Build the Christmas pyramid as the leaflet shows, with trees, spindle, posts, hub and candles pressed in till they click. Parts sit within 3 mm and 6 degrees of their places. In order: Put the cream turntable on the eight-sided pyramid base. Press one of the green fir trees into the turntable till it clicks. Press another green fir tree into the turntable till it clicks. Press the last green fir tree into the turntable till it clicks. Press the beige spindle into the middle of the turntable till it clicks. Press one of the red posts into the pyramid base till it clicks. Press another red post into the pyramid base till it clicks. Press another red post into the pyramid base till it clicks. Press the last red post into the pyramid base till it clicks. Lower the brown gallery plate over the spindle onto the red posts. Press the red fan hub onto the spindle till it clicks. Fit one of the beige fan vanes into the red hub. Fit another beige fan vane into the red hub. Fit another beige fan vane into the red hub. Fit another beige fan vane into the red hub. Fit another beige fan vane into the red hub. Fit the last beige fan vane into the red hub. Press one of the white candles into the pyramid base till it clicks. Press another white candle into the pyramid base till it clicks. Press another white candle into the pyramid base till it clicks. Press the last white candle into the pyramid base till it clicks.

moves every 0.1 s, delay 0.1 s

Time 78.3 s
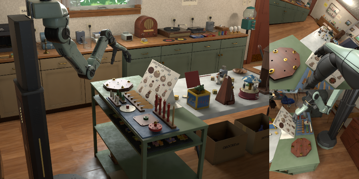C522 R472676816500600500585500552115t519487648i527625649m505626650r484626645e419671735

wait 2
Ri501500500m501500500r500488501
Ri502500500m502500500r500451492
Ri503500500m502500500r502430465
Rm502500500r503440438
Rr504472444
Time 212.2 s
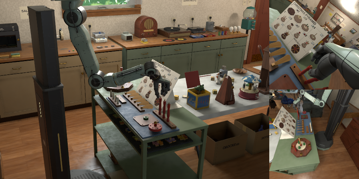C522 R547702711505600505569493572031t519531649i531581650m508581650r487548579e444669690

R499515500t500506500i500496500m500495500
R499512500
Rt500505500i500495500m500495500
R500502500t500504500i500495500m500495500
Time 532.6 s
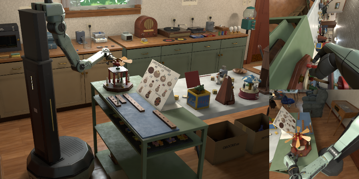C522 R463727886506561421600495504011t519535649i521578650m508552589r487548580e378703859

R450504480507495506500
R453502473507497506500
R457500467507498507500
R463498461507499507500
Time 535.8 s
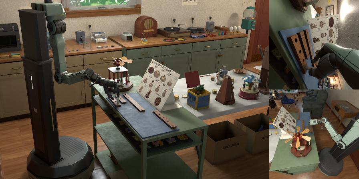C522 R467728757544570444585487551012t520534649i521578650m508552589r487548580e353713822

hold
hold
hold
R502501498
R504501495
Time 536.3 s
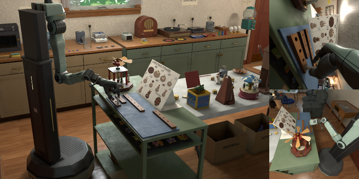C522 R467728757544570444585487551012t520534649i521578650m508552589r487548580e353713822

R507502492500499500500
R508502490t500502500i500498500
R507502491t500505500i500495500
R505502494i500495500
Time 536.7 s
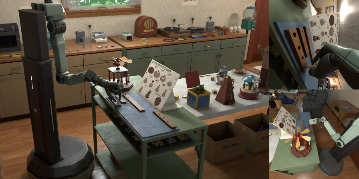C522 R470729753545570444585487552012t520534649i521578650m508552589r487548580e356713819

Rt499504500i500495500
Rt500504500i501495500
R500500500t500504500i501495500
Rt500504500i501494500
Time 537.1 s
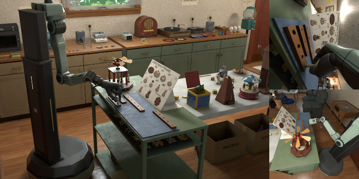C522 R471730752545570444585487552002t519540649i522571650m508552589r487548580e358712818

Rt500505498i500494498
R500500500t501515495i502485494m500500497r500501497
R500497500t503525490i504476489m500500496r500500496
R500493500t504527489i505474488
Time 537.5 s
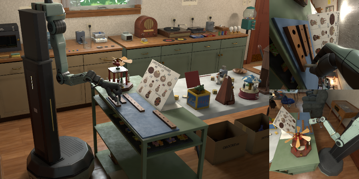C522 R471730752545570444585487552001t519541648i522569650m508552589r487548579e358712818

R500488500t504527490m500500496r500500497
R500485500m500500496r500500497
R500487500m500500496r500500497
R500492500m500500496r500501497
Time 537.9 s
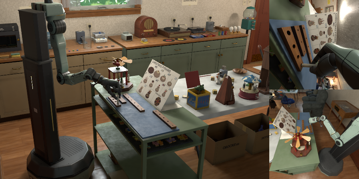C522 R471725752545570444585487552000t519542648i522568650m508552583r487549574e359712817

R500495500m500500496r500501497
R500498500
Rm500500497r500501497
hold
R500499501m500501498r500501498
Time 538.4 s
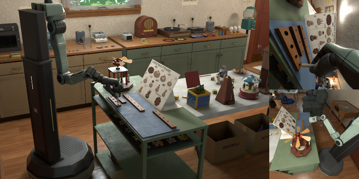C522 R471723752545570444585487552000t519542648i522568650m508552578r487550570e360712816

R500497504500502500500r500501498
R501493510499504500500
R501486522498508499500
R500480532497511497500
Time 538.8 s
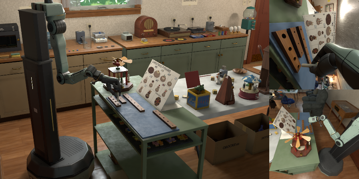C522 R472720755542570442587487548000t519542648i522568650m508553576r486551567e359712817

R498477536497512497500
R496478536497512497500
R495478535497511497500
R494478534497510497500
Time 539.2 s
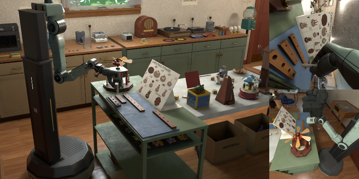C522 R470710770534565432594485532000t519542648i522568650m508553576r486551567e352713823

R493479534497509498500
R491479534496509498500
R489479534496509498500
R487479534497508498500
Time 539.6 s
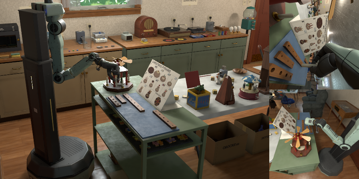C522 R466701785526560424597482519000t519542648i522568650m508553576r486551567e348713823

R486479535497507499500
R485480535497507499500
R484481536498507499500
R482481537498506499500
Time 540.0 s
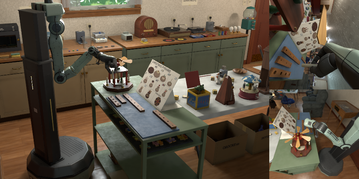C522 R458691800520556419597480510000t519542648i522568650m508553576r486551567e350713823

R480481538497505500500
R479482539497504500500
R478483541498503500500
R476485541499501500500
